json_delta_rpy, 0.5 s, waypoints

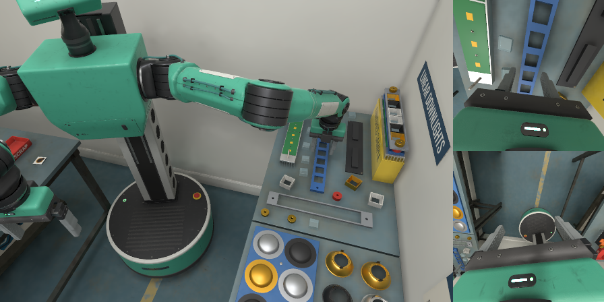R 577 39 1114, 0 0 -100, 0 -100 0, 110. L 152 759 850, 0 0 -100, 33 94 0, 55. Base. Camera 880 430 1633, -69 -2 -72, 3 100 -6

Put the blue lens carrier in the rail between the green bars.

{"right": {"position": {"x": -0.2, "y": -0.1, "z": 0.1}, "rotation": {"roll": 0.1, "pitch": -0.1, "yaw": 0.0}}, "left": {"position": {"x": 2.0, "y": 2.9, "z": -33.8}, "rotation": {"roll": 0.2, "pitch": -0.2, "yaw": 0.0}}}
